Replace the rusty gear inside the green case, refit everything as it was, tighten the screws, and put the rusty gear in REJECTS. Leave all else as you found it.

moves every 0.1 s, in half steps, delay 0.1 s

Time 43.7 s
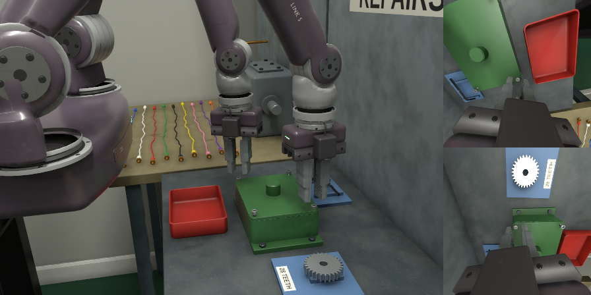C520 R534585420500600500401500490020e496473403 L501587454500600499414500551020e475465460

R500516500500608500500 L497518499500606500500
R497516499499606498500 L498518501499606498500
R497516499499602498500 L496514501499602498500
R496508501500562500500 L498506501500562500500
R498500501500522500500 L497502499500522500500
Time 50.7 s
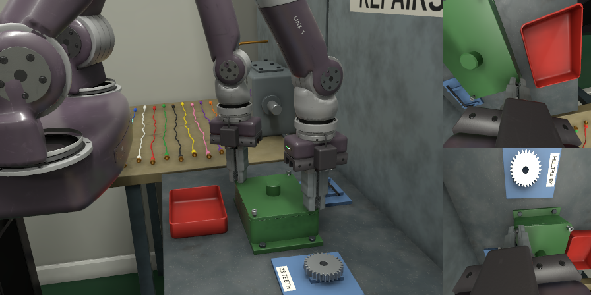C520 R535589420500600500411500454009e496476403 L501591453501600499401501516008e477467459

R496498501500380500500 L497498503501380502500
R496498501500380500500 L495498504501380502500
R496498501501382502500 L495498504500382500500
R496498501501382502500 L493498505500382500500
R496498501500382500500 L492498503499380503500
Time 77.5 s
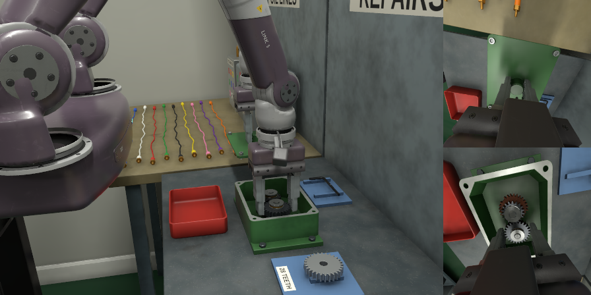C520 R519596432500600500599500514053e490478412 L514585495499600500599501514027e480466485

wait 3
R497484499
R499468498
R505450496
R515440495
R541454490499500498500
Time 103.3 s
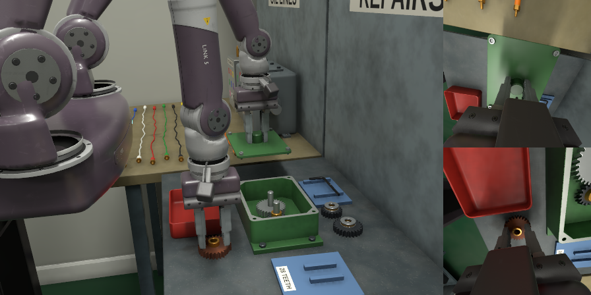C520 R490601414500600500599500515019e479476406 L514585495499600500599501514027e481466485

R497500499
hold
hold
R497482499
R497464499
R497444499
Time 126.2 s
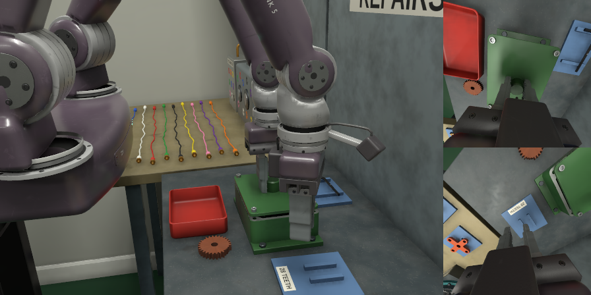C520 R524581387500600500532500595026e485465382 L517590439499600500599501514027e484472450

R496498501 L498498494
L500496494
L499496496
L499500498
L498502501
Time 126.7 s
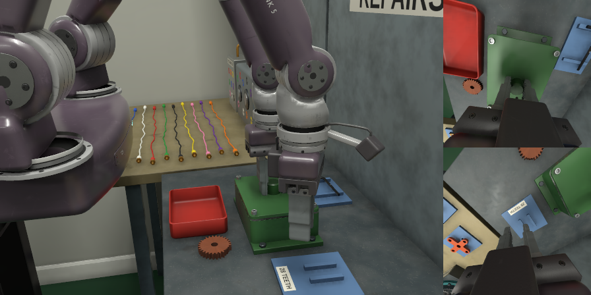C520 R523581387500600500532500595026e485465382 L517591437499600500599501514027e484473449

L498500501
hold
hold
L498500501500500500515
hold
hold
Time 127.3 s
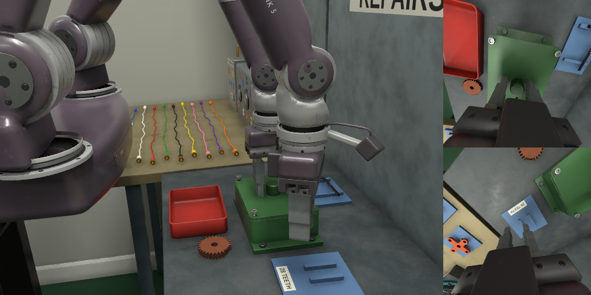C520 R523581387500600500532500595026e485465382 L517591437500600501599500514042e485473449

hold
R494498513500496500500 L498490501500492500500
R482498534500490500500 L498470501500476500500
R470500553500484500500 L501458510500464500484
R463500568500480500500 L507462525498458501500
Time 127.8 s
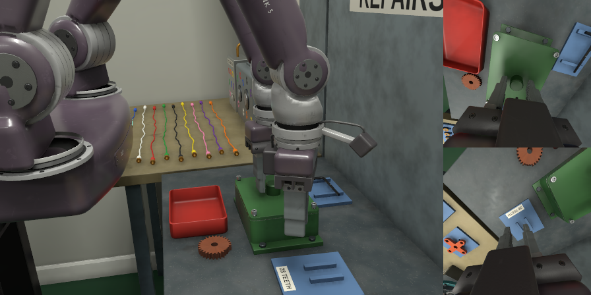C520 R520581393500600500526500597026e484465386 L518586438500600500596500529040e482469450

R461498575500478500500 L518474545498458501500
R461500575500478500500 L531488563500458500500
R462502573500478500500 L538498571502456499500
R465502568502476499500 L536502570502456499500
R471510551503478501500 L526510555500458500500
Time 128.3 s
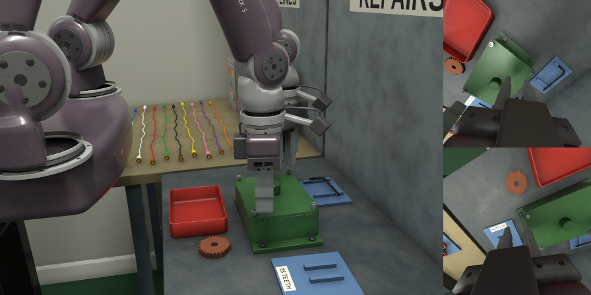C520 R510582412500600499505501600026e479464397 L526583454499600500576501565026e485469460

R482526528503480501500 L513526531500460500500
R491534512503480501500 L504534511502462499500
R497530503500478500500 L501530502502462499500
R497520499500482500500 L499520498502468499500
hold
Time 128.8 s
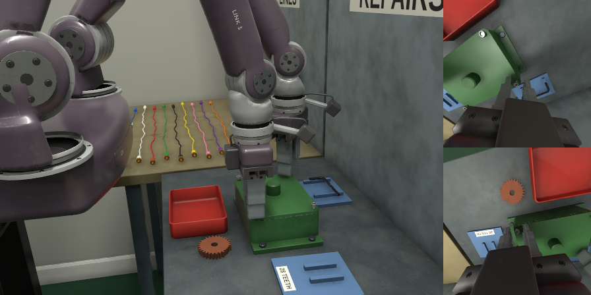C520 R508589416500600499486500599026e481469401 L528590458499600500549501587026e489474463

hold
L496498501500500500500
hold
R500498500500516500474 L500498500499514498474
R500498500500542500500 L499498498499540498500
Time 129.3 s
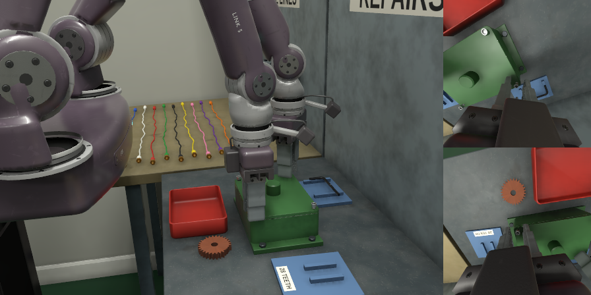C520 R508589416500600500490500600011e481469401 L528591458500600500551500586010e489474463

R498498501499570498500 L497498499500572500500
R497498499499598498500 L498498501500598500500
R497498499500614500500 L498498501500612500500
R498498501500620500500 L498498501500620500500
R498498501499620498500 L497498499500622500500
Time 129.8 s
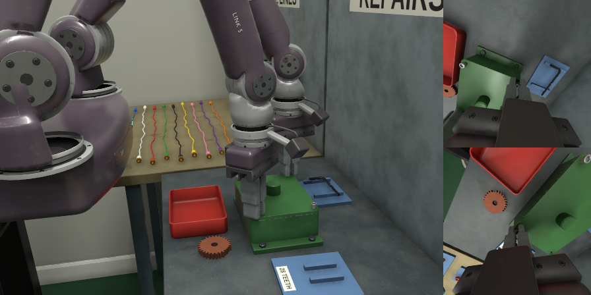C520 R508589416500600500572500569008e481469401 L528591458499600500599501513008e489475463

R497498499499618498500 L497498499500618500500
R497498499499618498500 L496498499499618498500
R497498499500618500500 L496498499499618498500
R497498499500618500500 L496498499500618500500
R497498499498618501500 L494498500503618501500
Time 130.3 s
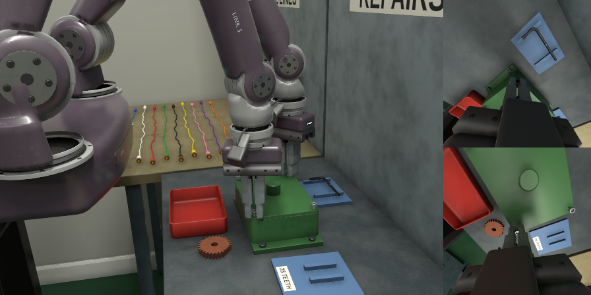C520 R508589416500600500594500466008e481469401 L528591458500600500556500417008e489475462

R497498499498618501500 L494498500502620499500
R497498499499618498500 L494498502501618502500
R497498499499618498500 L494498502501618502500
R497498499499620498500 L494498502502618499500
R497498499498620501500 L494498502502618499500
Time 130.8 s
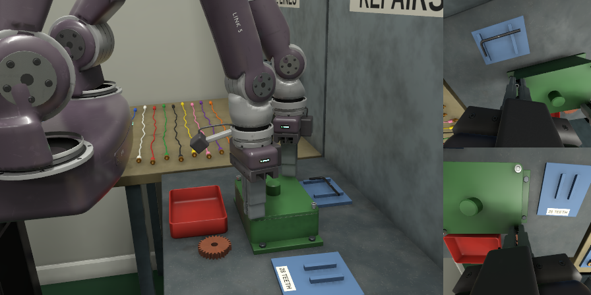C520 R508589416500600500511500401008e481469401 L528591457501600500450500413008e489475462

R497498499498618501500 L495498504503618501500
R497498499499620498500 L495498504503620501500
R497498499499620498500 L495498504502620499500
R497498499497620499500e497504497 L495498504502620499500e502500499
R497498499498618501500 L496498506502618499500
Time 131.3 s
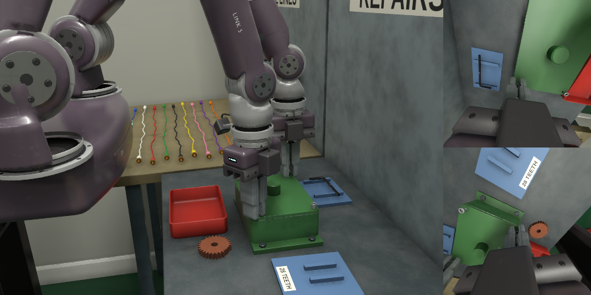C520 R508589416500600500415500447008e481469401 L528591457500600500400500507008e489475462

R497498499500618500500 L498498505502620499500
R497498499499620498500 L498498505502620499500
R497498499497616499500 L498498505501614497500
R497498499498610501500 L499498504501610497500
R497498499498566501510 L499498504502568499510
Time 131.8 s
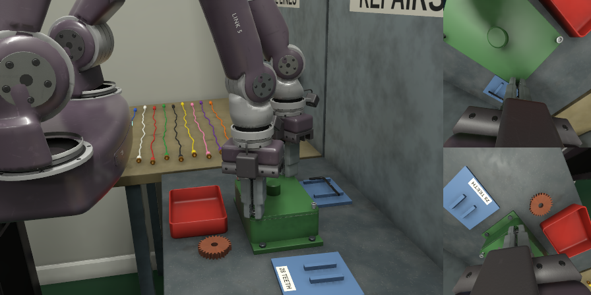C520 R508589416500600501414499550008e481469401 L528591457500600499460501592008e489475462

R497498499500498500508 L499498503500498500508
R498498501500440500500 L499498503500438500500
R498498501500402500500 L498498501500402500500
R500498500500384500500 L498498501500386500500
R500498500500382500500 L498498501500382500500
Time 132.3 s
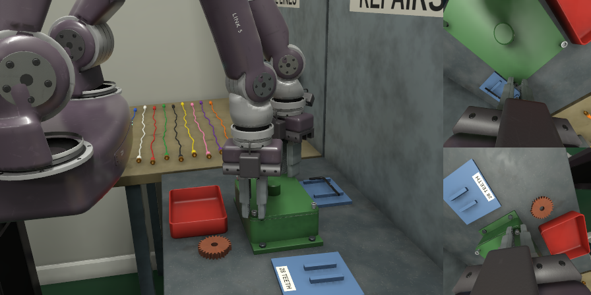C520 R508589416500600500400500498016e481469401 L528591458500600499419501558016e489475463

R498498501500382500500 L498498501500380500500
R497500499501382502500 L497498499501382502500
R497500499501380502500 L497498499501380502500
R497498499503380501500 L499498498500380500500
R498498501502380499500 L500498500500380500500
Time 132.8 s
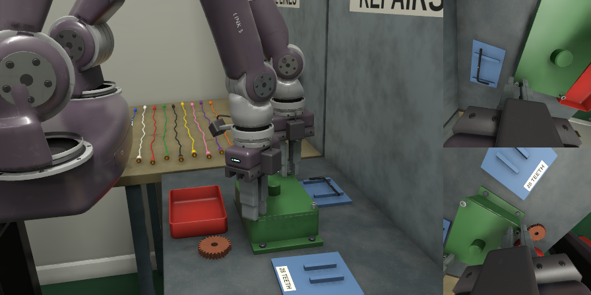C520 R508589416500600500458500409016e482469401 L528591458500600500412500452016e489475462

R498498501500382500500 L498498501500382500500
R497498499500382500500 L498498501500382500500
R497498499500382500500 L497498499500380500500
R500498500500382500500e497504497 L497498499500382500500e502502499
R500498500501382502500 L498498501500382500500
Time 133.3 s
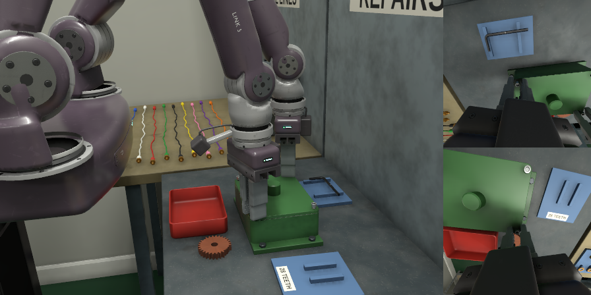C520 R508589416500600500563500422016e481469401 L528591458500600501505501400016e489475462

R497498499501380502500 L498498501498380501500
R498498501500380500500 L500498500498382501500
R498500501500382500500 L497498499500382500500
R497498499500382500500 L497498499500380500500
R497498499500382500500 L497498499500382500500
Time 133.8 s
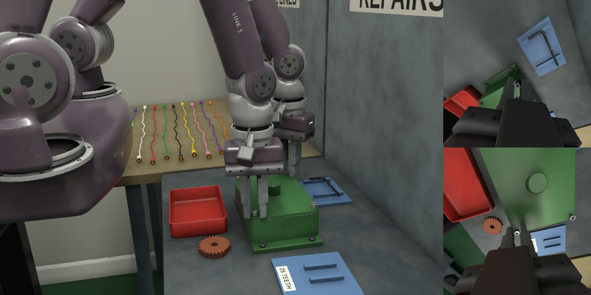C520 R508589416500600500598500522016e481469401 L528591458499600500592501460016e489475462

R497498499500380500500 L498498501500380500500
R498498501501380502500 L498498501500380500500
R498498501503380501500 L497498499500380500500
R498498501502384499500 L499498498500384500500
R497498499500390500500 L499498498500390500500
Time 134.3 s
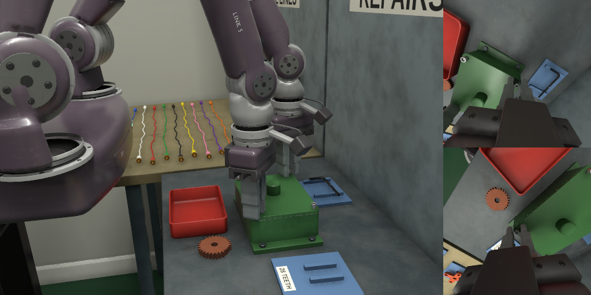C520 R508589416500600500523500597016e481469401 L528591458499600500576501565016e489475463

R497498499500432500484 L498498501500432500484
R500500500500502500500 L498498501500502500500
R500500500500562500500 L498498501500562500500
R500500500499598498500 L498498501501598497500
R500500500499616498500 L498498501501614497500
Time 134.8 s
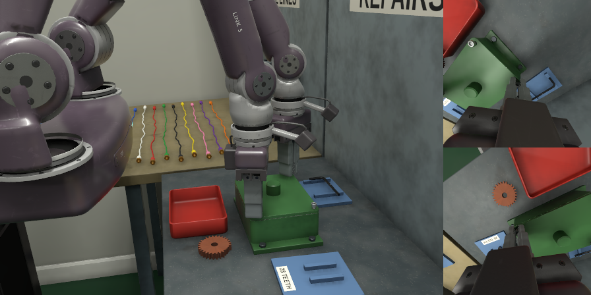C520 R508589416500600500534500594008e482469401 L528591458500600500583500555008e489475463

R499500498499620498500 L498498501500620500500
R499500498499620498500 L497498499500620500500
R499500498499622498500 L496498499500620500500
R499500498499620498500 L496498499502618499500
R499500498500620500500 L496498499502618499500
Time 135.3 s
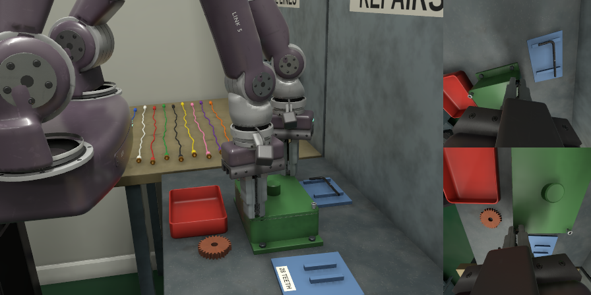C520 R508589416500600500599500510008e481469401 L528591458500600500586500449008e489475462

R499500498500620500500 L496498499501618502500
R499500498497618499500 L494498500501618502500
R497500499497618499500 L494498502502618499500
R497500499499620498500 L494498502502620499500
R497500499499620498500 L494498502503618501500
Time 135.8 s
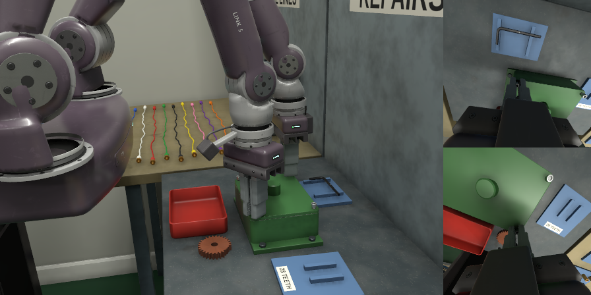C520 R508589416500600500553500415008e481469402 L528591457501600500492500400008e489475462

R497500499500620500500 L494498502503618501500e506500500
R497500499500620500500e497506497 L494498502503618501500e508498497
R497500499498620501500 L495498504503620501500
R497500499497618499500 L495498504502618499500
R497500499497620499500 L495498504500620500500
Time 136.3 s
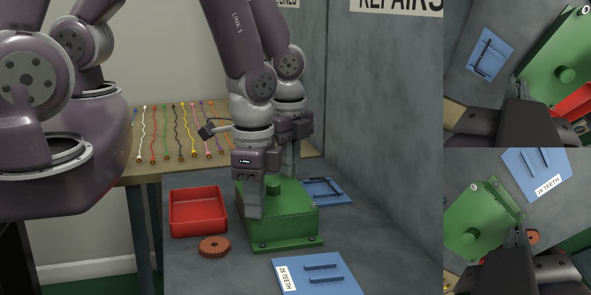C520 R508589416500600500447500415008e481469401 L528591457501600500407500463008e489474462

R497500499499620498500 L495498504502620499500
R498500501500620500500 L497498503502620499500
R498500501500618500500 L498498505502618499500
R498500501499618498500 L498498505502618499500
R498500501497616499500 L498498505502616499500
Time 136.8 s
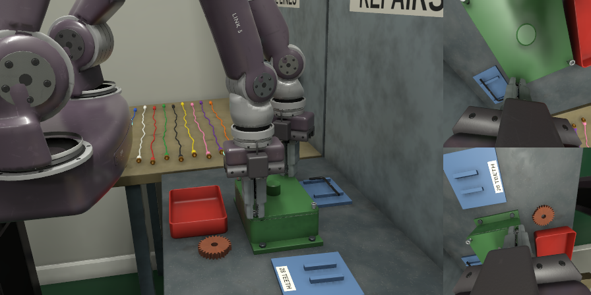C520 R508589416500600501401500511008e481469401 L528591457500600499427500568008e489475462

R498500501497608499500 L499498503502608499500
R498500501499582498500 L499498503502582499500
R498500501500540500500 L499498503501540497500
hold
L499498503500500500500
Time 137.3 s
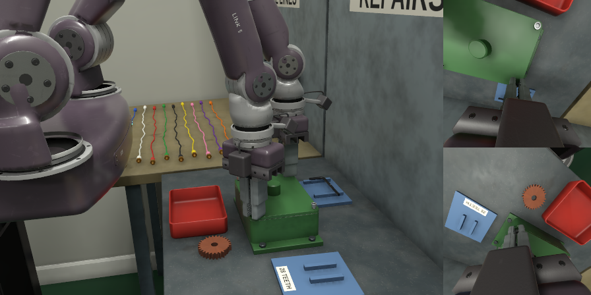C520 R508589416500600500424500565008e481469401 L528591457500600500477500597008e489475462

hold
hold
R498498501500472500510 L499498503500472500510
R498498501500440500508 L499498503500440500508
R500498500500412500500 L499498503500410500500
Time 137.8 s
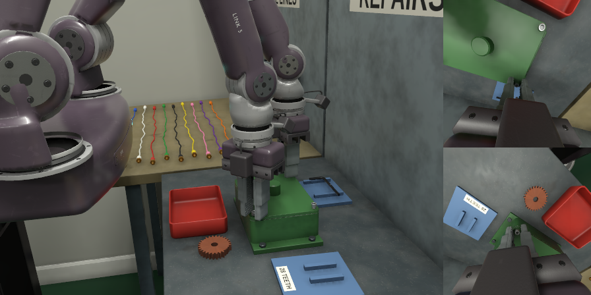C520 R508589416499600500412500547017e481469401 L528591458500600500457500590016e489475463

R500498500502392499500 L498498501500392500500
R497498499502384499500 L497498499500384500500
R497498499500382500500 L497498499500382500500
R498498501501382502500 L497498499500382500500
R498500501501382502500 L498498501501380502500
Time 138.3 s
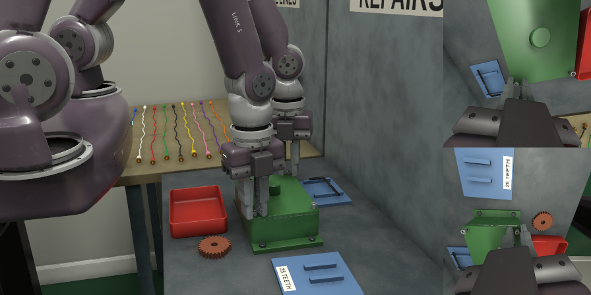C520 R508589416500600500416500445016e481469401 L528591458501600500400501506016e489474462

R499500498500382500500 L498498501501380502500
R497498499500380500500 L498498501500380500500
R498498501501380502500 L497498499500380500500
R498498501501382502500 L497498499500382500500
R497498499500380500500e497504497 L500500500500382500500e504502499
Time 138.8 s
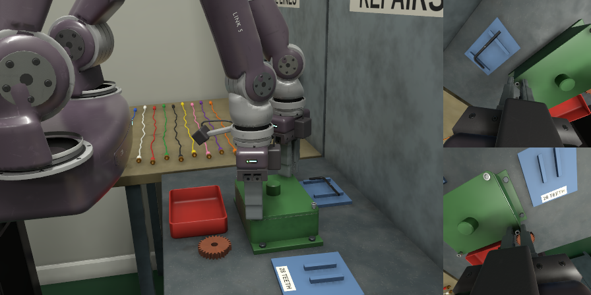C520 R508589416500600500513500401016e482469402 L528591458500600501452500412016e489475462

R497498499502382499500 L500498500500382500500
R498498501501382502500 L497498499500382500500
R500498500500382500500 L497498499500382500500
R500498500500382500500 L498498501499382498500
R497498499500382500500 L498498501499382498500
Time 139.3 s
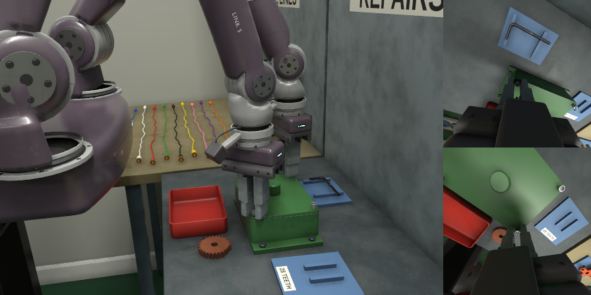C520 R508589416500600500594500467016e481469401 L528591458500600501557501418016e489475462

R497500499500380500500 L497498499498380501500
R498500501500382500500 L497498499498380501500
R498498501501382502500 L498498501500380500500
R497498499501380502500 L498498501500380500500
R497498499502382499500 L497498499500382500500
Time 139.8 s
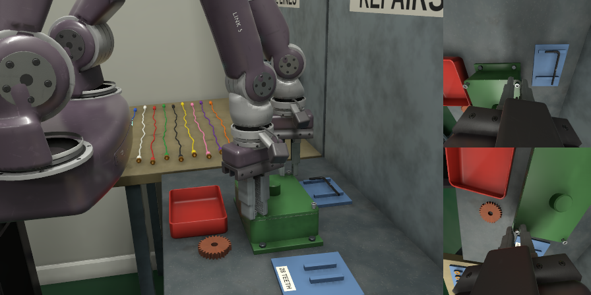C520 R508589416500600500570500571016e482469401 L528591458500600500599501516016e489475463

R497498499502382499500 L497498499500384500500
R497498499500388500500 L497498499500388500500
R498498501500404500484e495504498 L500498500500404500484e502500499
R500498500500466500500 L500498500500466500500
R497500499500534500500 L497500499500534500500
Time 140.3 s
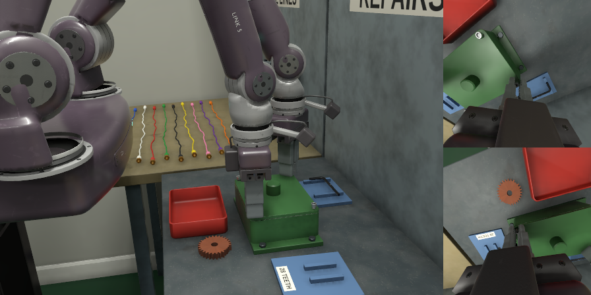C520 R508589416500600500495500600008e481469401 L528591458500600500555501583008e489475463

R498500501500582500500 L498500501500582500500
R498500501500608500500 L498500501500608500500
R498500501499618498500 L498500501499618498500
R498500501499620498500 L498500501499620498500
R498500501500620500500 L497500499502620499500
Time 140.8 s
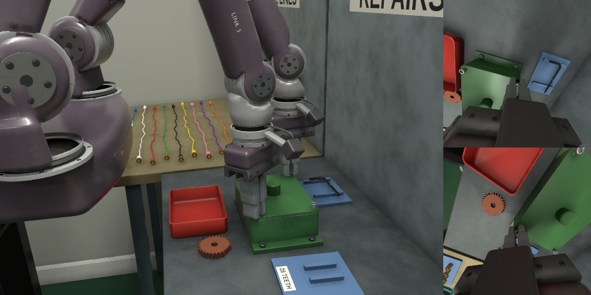C520 R508589416501600500579499562008e481469401 L528591458500600499600500503008e489475463

R497500499500620500500 L496500499502620499500
R499500498500618500500 L496500499500618500500
R499500498500618500500 L496500499500618500500
R499500498498620501500 L496500499501618502500
R499500498497620499500 L494498502501620502500
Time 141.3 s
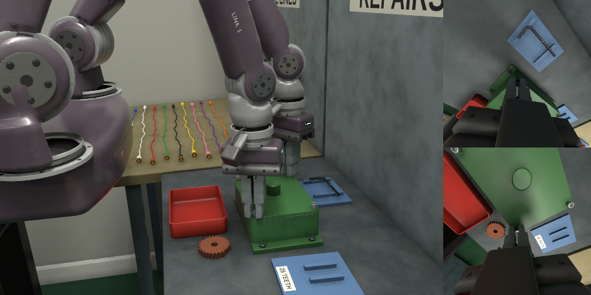C520 R508589416500600500590500456008e481469401 L528591458500600500546500411008e489475462

R497500499499618498500 L494498502503620501500
R497500499499620498500 L494500502502620499500
R497500499500618500500 L494500502502618499500
R497500499500620500500 L494500502503618501500
R497500499498618501500 L495500504503618501500
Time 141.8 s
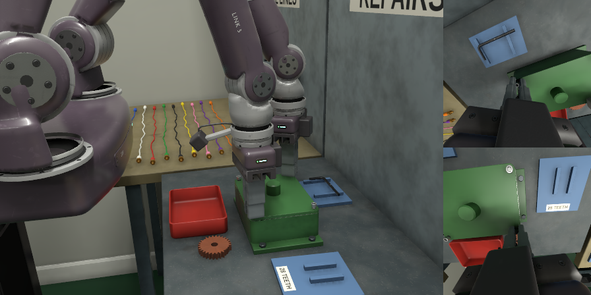C520 R508589416500600500499500400008e481469401 L528591457501600500440500420008e489475462

R497500499497618499500 L495498504503618501500
R497500499497618499500 L495498504502618499500
R497500499499620498500 L495498504502618499500
R497500499500618500500 L495500504502618499500
R497500499500620500500 L497500503502620499500
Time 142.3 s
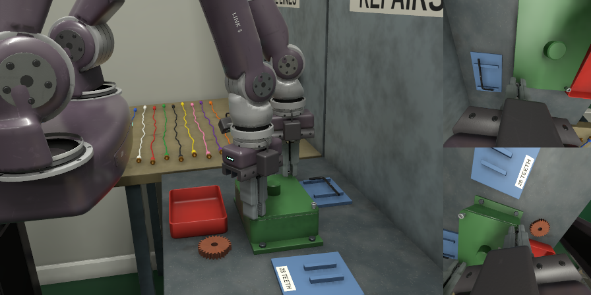C520 R508589416500600500410500456008e481469401 L528591457501600499402501518008e489475462

R497500499497618499500 L497498503502618499500
R497500499497618499500 L497498503502618499500
R497500499500612500500 L497498503502612499500
R497500499500596500510 L499498503502596499510
R497498499498534501508 L499498503502534499508
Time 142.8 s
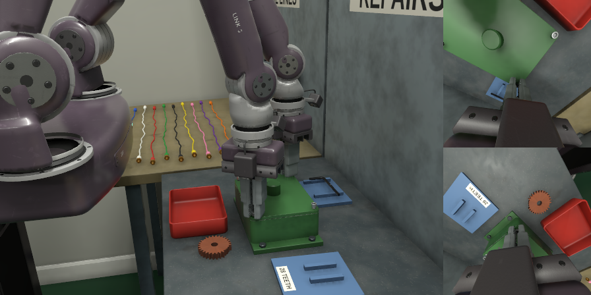C520 R508589416500600501417499555018e482469401 L528591458500600499465500594018e489475462

R500498500500468500500 L499498503500468500500
R500498500500418500500 L498498501500418500500
R498498501500392500500 L500498500500392500500
R498498501502382499500 L499498498500382500500
R498498501502380499500 L497498499500380500500
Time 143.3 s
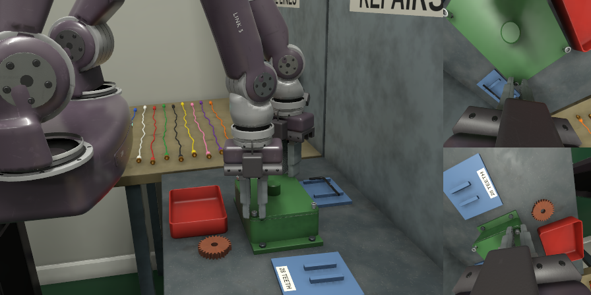C520 R508589416500600500401500487016e482469401 L528591458500600500413500549016e489475463

R497498499500380500500 L498498501500380500500
R497498499500382500500 L498498501500382500500
R500500500501382502500 L498498501500382500500
R500500500501382502500 L497498499498380501500
R498498501500382500500 L497500499498380501500
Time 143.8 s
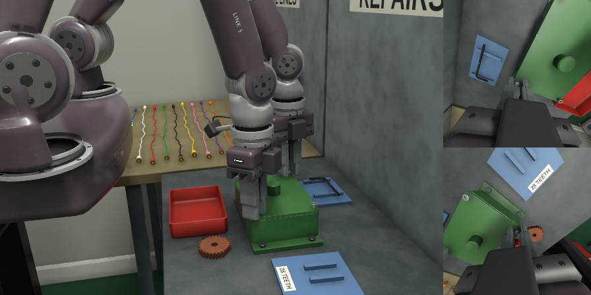C520 R508589416500600500469500405016e482469402 L528591458501600500419501442016e489475462

R497498499500382500500 L498500501501382502500
R497498499500380500500 L498498501501382502500
R498498501501380502500 L497498499500380500500
R498498501501382502500 L497498499500380500500
R499498498500380500500e494504494 L497498499500380500500e508494499
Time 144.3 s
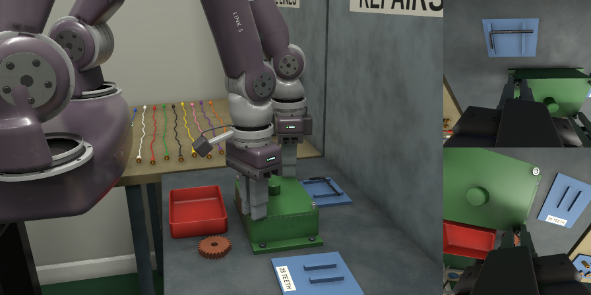C520 R508589416500600500571500430016e482469402 L528591458500600501517501401016e489475462

R499498498502382499500 L498498501500382500500
R498498501500382500500 L498498501499382498500
R498500501500382500500 L498498501499382498500
R498498501501382502500 L497498499500382500500
R497498499501382502500 L497498499498382501500
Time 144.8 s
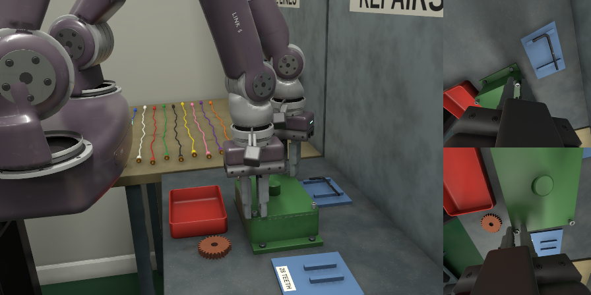C520 R508589416500600500594500533016e481469401 L528591458500600500596500471016e490474462

R497498499500380500500 L499498498498382501500
R497498499502380499500 L500498500500382500500
R498498501502380499500 L498498501500380500500
R498498501500388500500 L497498499500386500500
R498500501500400500500 L497498499500400500500
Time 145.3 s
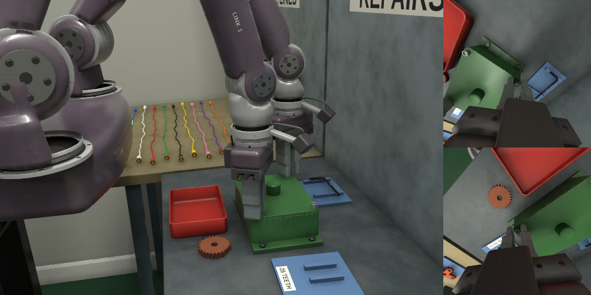C520 R508589416500600500513500599016e481469401 L528591458500600499569501572016e490474463

R497500499500438500500 L498498501500440500500
L498498501500480500500
hold
R500498500
hold
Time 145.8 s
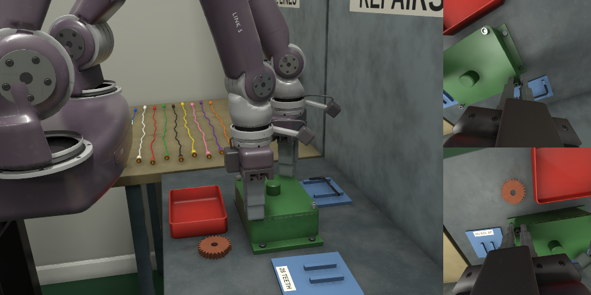C520 R508589416500600500486500599016e482469401 L528591458500600499547501588016e490474463

hold
R498498501500526500484 L497498499500528500484
R497498499500558500500 L497498499500558500500
R497498499500588500500 L498498501502588499500
R497498499499608498500 L498498501501608497500
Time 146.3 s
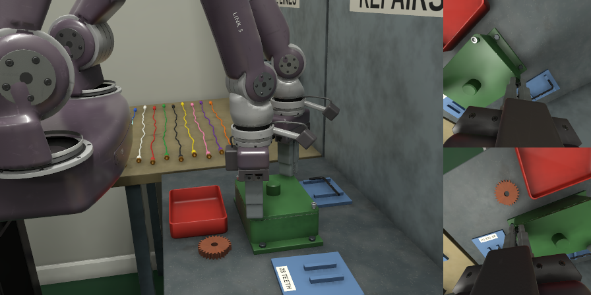C520 R508589416500600500525500597008e482469401 L528591458500600500578500563008e490474462

R497498499499616498500 L498498501500616500500
R498498501500620500500 L497498499500620500500
R498498501500620500500 L497498499500620500500
R498498501499620498500 L496498499500618500500
R498498501499618498500 L496498499500618500500
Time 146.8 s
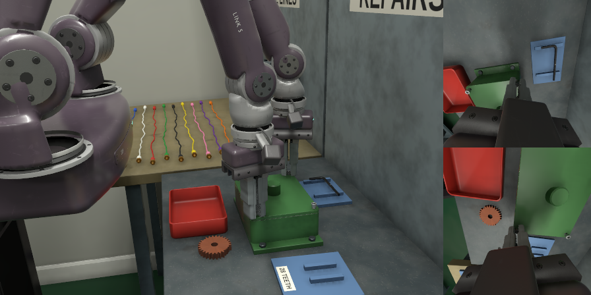C520 R508589416500600500598500521008e482469401 L528591458500600500591500459008e489474462

R498498501500618500500 L496498499500618500500
R498498501500620500500 L496498499500620500500
R498498501499620498500e497504497 L494498500501620502500e502502499
R500498500499618498500 L494498502503618501500
R500498500499618498500 L494498502502618499500
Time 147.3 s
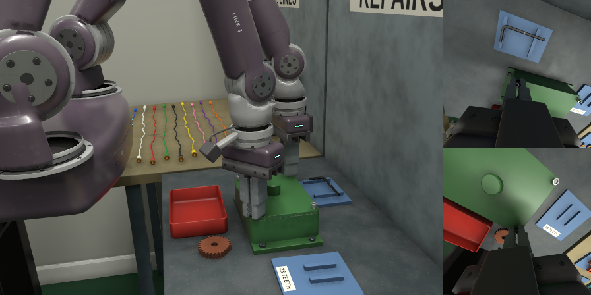C520 R508589416500600500562500422008e481469401 L528591458500600500504500400008e489474462

R500498500499620498500 L494500502502620499500
R500498500499620498500 L494500502503618501500
R500498500499620498500 L495500504503618501500
R500498500499618498500 L495498504503620501500
R499498498499618498500 L495498504503620501500
